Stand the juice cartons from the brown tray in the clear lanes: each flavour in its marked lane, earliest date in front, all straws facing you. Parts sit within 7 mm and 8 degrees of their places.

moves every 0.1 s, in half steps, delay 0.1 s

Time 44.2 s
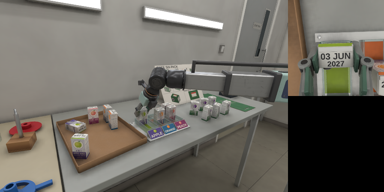C518 R495578421472586543584500555046e535528390

hold
R500500500500500500522
hold
hold
hold
hold
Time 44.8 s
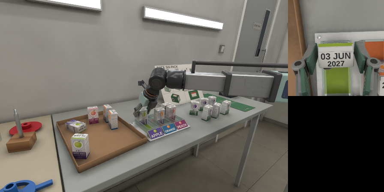C518 R495578421472586543584500555068e535528390

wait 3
R500486500
R500468500
R498438498500498500500
R491418495500496500500
R466416487500488500500
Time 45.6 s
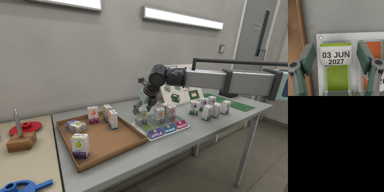C518 R495571420472586542583500555068e535521390

R438430477500482500500
R408458467500478500500
R393482460500476500500
R384498455500474502500
R382510455500474502500
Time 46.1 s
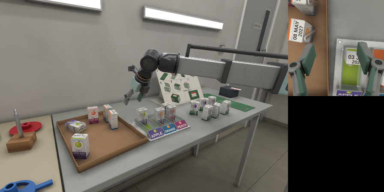C518 R479560414467586538575500566068e521513387

R382518455500474502500
R382522455500474500500
R382526457500474500500
R383530459500474500500
R385536461500474502500
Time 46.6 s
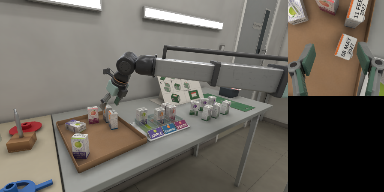C518 R454564405460586531561500579068e499517383

R390538466500474502500
R403542474500476502500
R421542484500480500500
R446536492500486500500
R469526499
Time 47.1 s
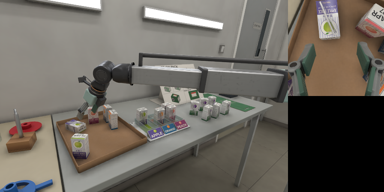C518 R432573399455586524546499589068e482525382

R486516500498496500500
hold
hold
hold
R494510503
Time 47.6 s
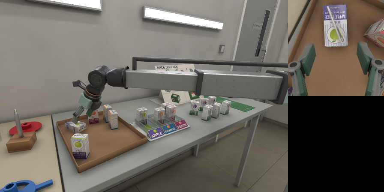C518 R430575399454586522544500590068e481526383

R489522506
R477542511502500502500
R470554515
R468556515
R472552514
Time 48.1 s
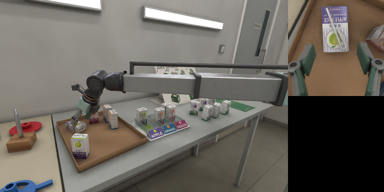C518 R426582401453585523544500590068e476534384

R479538511
R487524508
R494512503
hold
hold
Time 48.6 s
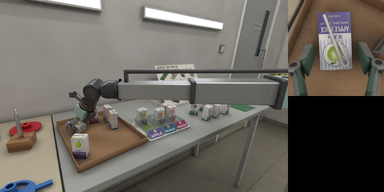C518 R422589403453585523544500590068e473539386

R500500500500500500476
hold
hold
hold
hold
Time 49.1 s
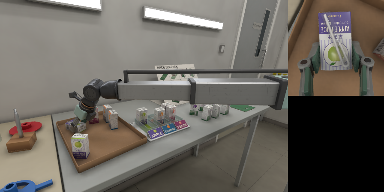C518 R422589402453585523544500590046e473539386

hold
R500486500500496498497
R502468500504490497500
R506444501511472492500
R516428502521454489500
R531420503528440486500
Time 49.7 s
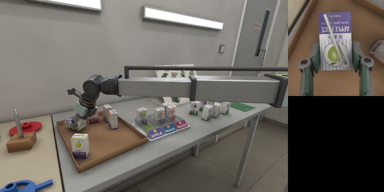C518 R423581403453586521531493595046e474532387

R545422503534434485500
R559428503536432484500
R567436504540432484500
R576444507542434484500
R580450508544436483500
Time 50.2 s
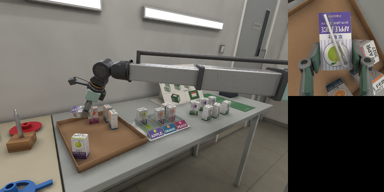C518 R435566404453586522481466592046e487519387

R584458508546438483500
R584462508548438483500
R586466507550440480500
R588470509552442480500
R588472509551444478500
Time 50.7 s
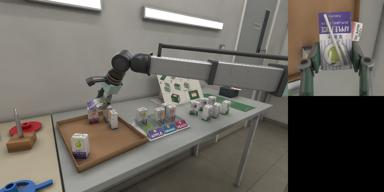C518 R454558405453583530439445557046e505513384

R590474509553446478500
R590476509555448476500
R591478511557450475500
R591478511559452473500
R593480510559454473500
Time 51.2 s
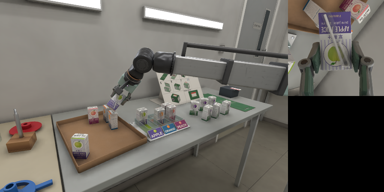C518 R473553407453576545416445504046e525512378

R593482510560456471500
R593484510560460469500
R593490510562464466500
R590496509562466466500
R578506508556472469500
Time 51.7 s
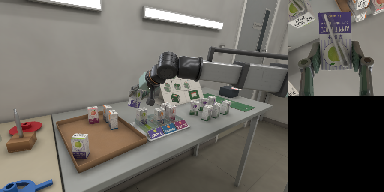C518 R493550410453562562412475459046e545517371

R562514507546478473500
R539520504533486479500
R520518501522492487500
hold
R502504500504498497500
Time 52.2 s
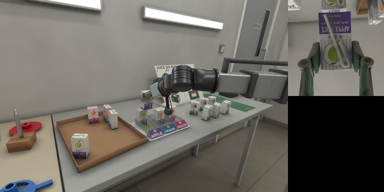C518 R502554411454552571416499446046e553524367

hold
hold
R500500500
hold
R500506500
R500514500
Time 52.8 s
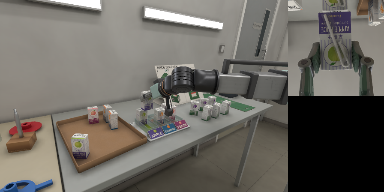C518 R502554411454553571416500446046e553525368

R500530500502500500500
R500546500
R500560498
R500566500
R500568500
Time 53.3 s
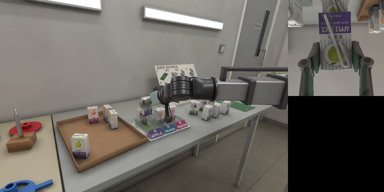C518 R502564411454552572416500446046e553533367

R500568500
R500562500
R500554500
R500540500
R502528500
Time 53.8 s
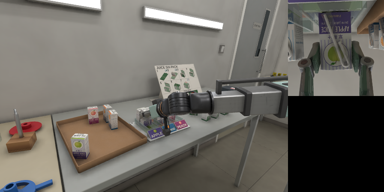C518 R502577411454552572416500445046e553544367

R502516500
hold
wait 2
R500502500500500500522
hold
hold
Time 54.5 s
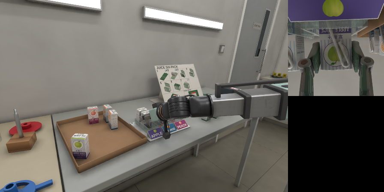C518 R502579411453552572416500446046e553546367

hold
hold
hold
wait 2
R500484500
R500466500
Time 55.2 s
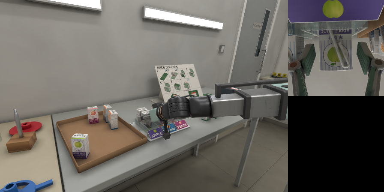C518 R502579411454552572416500446068e553545367

R500434500
R496410501496500501491
R474408502484496500500
R444422504468492501500
R410446508453488499500
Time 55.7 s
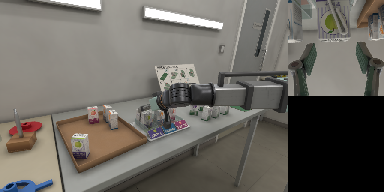C518 R500564411453556568417497445059e550529370

R386464509445486498500
R374478509441486499500
R370484510439488497500
R370490510438490493500
R370494510439492487500
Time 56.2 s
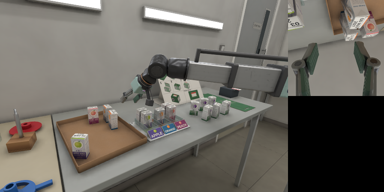C518 R475557413449578536421475443059e525513389

R370498512446496478500
R372502511456502466500
R375508515480508459500
R381518518503512453500
R402526519518512459500
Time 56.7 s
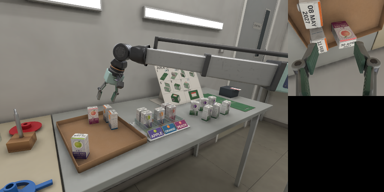C518 R448557416468594509415476452059e485506404

R428532519522510468500
R460528514517506479500
R481522509512504488500
hold
R498506502
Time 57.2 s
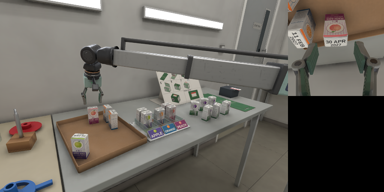C518 R435563419488597522410499456059e466510401

hold
hold
hold
R499512504
R497526507
R494548513
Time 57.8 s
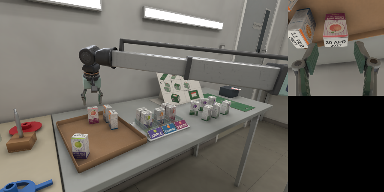C518 R435564419488597523410500456059e466512401

R492564515
R493566517
R494558515502500500500
R496542511
R497528505
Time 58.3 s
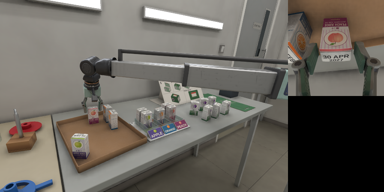C518 R434577422489597523410500456059e464523404

hold
R500506500
hold
R500500500500500500485
hold
hold
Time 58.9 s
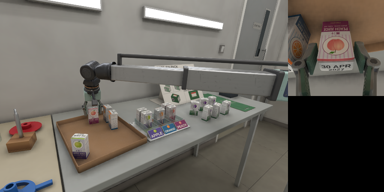C518 R433579423489596524410500456059e464525404

hold
hold
hold
R500500500500500500497
hold
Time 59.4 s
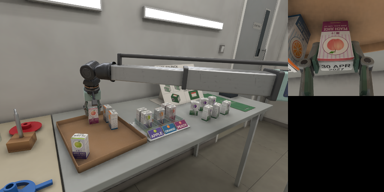C518 R433579423489596524410500456046e464525404

hold
R500486500498502500500
R500468500499506504500
R502442502496520517500
R506422501495536531500
R512408500490550540500
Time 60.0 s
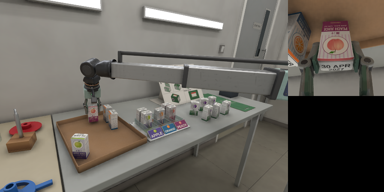C518 R433573423485596523407495462046e467518404

R522404501486556543500
R535404501482560541500
R547410501478560540500
R559418501473560538500
R569430504471560537500
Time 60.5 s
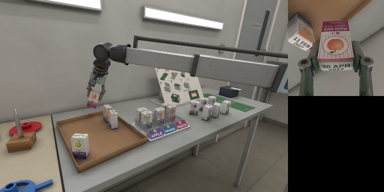C518 R440553423466591522407464506046e485503404

R580442504468562531500
R587452503466562527500
R593462502463562524500
R598470503463562520500
R600480503460562516500
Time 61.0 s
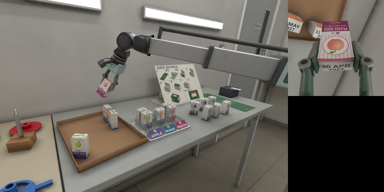C518 R458542424456588519431453555046e509496406

R599488501459562512500
R602494503459562508500
R602498503458562502500
R602502503457562498500
R602506503457562494500
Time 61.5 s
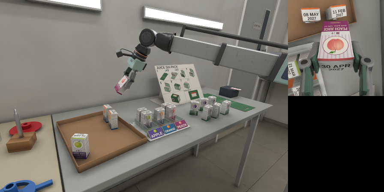C518 R479540424456589512468472591046e529494410

R604508503458562490500
R603508501459562486500
R604510503462562479500
R602510503464562475500
R602512503468562473500
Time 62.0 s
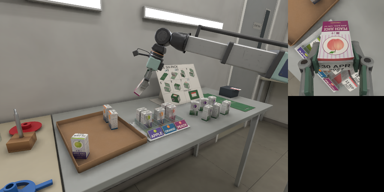C518 R502542425468595502513502599046e543493415

R604514503469562468500
R603516501471560466500
R604518503474560461500
R602524503478558459500
R597528501479556457500
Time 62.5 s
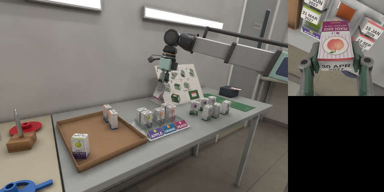C518 R524546425490599490557514581046e552495421

R585532501484550458500
R567532502488542461500
R543530502492530471500
R522524501495518481500
hold
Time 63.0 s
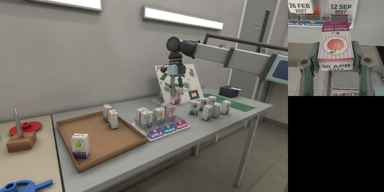C518 R539552425512597479582502557046e554502426

R504506499
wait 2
R500498500500500500500
hold
R498504500
R500514500
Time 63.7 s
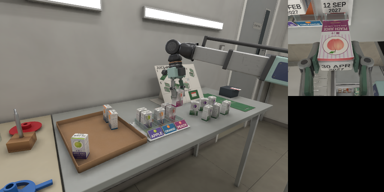C518 R540553425514597478584500555046e553503426

R500530500
R500546500
R500558500
R500566500
R500568500
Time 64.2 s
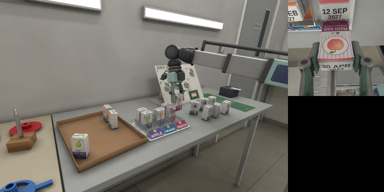C518 R540562425514596478584500555046e554511426

R500566500
R500560500
R500552500
R500540500
R500528500
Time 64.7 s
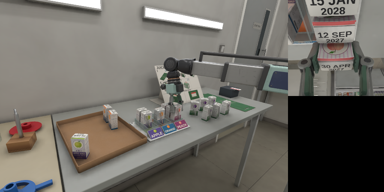C518 R540575425514596478584500555046e554522426

R500516500
hold
hold
hold
R500500500500502500522
hold
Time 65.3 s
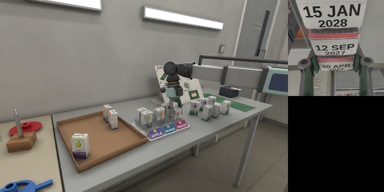C518 R540578425514597478584500555046e554524426

hold
hold
hold
hold
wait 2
R500484500
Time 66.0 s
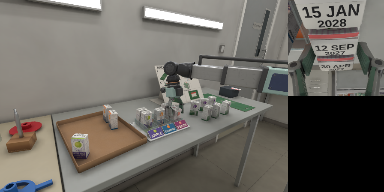C518 R540578425514597478584500554068e554524426

R500464500500498502500
R496432499503492508500
R489408496509484517500
R470402486517470532500
R450410475523458543500
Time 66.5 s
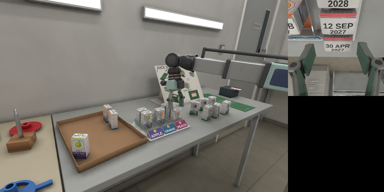C518 R538564425507598483579505561068e556511422

R426432463527450546500
R411450457529446546500
R401466450533442544500
R399476448534440539500
R397484447536438535500
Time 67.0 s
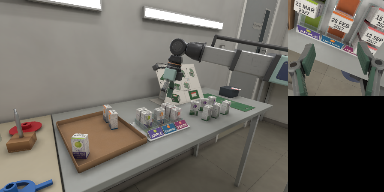C518 R520553415477597502545509589068e555502405

R395490447535436531500
R395496445534434525500
R397500445535432519500
R399504445532430513500
R399508445532428509500
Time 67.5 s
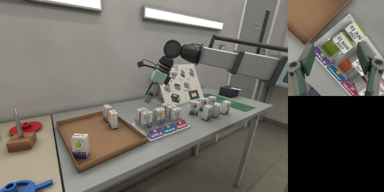C518 R497552404458590509497488599068e545505392

R399510445527426502500
R398510443524424498500
R400512442517424493500
R402512442510422488500
R402514442504422485500
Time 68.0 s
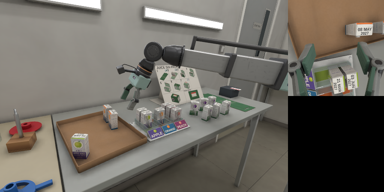C518 R476554391456590499445474579068e525506387

R402514440498422484500
R404518438489424483500
R407518435481426483500
R410522437475428484500
R414524436471430484500
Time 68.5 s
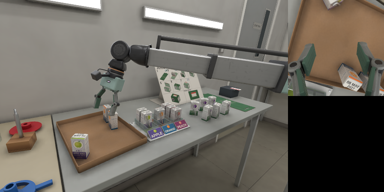C518 R455558378476593472408488538068e493508389

R425528443470438486500
R440530448470448488500
R462526463474464492500
R480522475483476494500
R494512487
